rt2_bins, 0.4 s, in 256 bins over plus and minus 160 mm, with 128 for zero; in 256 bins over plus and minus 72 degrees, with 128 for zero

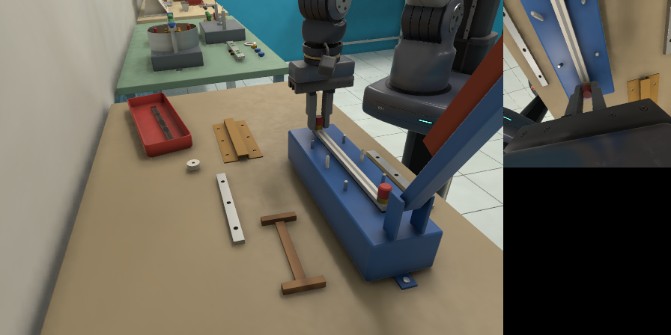R 477 0 97, 0 0 -100, 87 -49 0, 17. Base. Camera 983 391 399, -54 -65 -54, -74 67 -5

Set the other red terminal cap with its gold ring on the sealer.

0 127 128 119 128 128 128 255 128 128 128
